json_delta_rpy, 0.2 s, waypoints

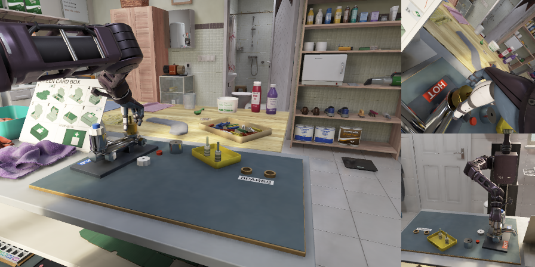R 654 -37 913, 0 0 -100, 100 -1 0, 62, tips 13 2 106, 20 76 106, 5 77 106, -8 34 55, -18 32 50. Base. Camera -88 -573 1155, 90 32 -30, 34 -94 -1

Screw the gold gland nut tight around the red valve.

{"arm": {"position": {"x": -4.3, "y": 0.1, "z": -1.7}, "rotation": {"roll": 0.1, "pitch": 0.5, "yaw": 15.0}, "grip": 0.85, "thumb": {"thumb_x": -0.2, "thumb_y": -10.7, "thumb_z": -1.5}, "index": {"index_x": 0.0, "index_y": -2.0, "index_z": 0.0}, "middle": {"middle_x": 0.0, "middle_y": -4.2, "middle_z": 0.0}, "ring": {"ring_x": -0.1, "ring_y": -0.1, "ring_z": -0.3}, "little": {"little_x": 0.2, "little_y": 0.0, "little_z": 0.1}}, "base": {"forward": 0.1, "left": -0.1, "turn_left": 0.0}}
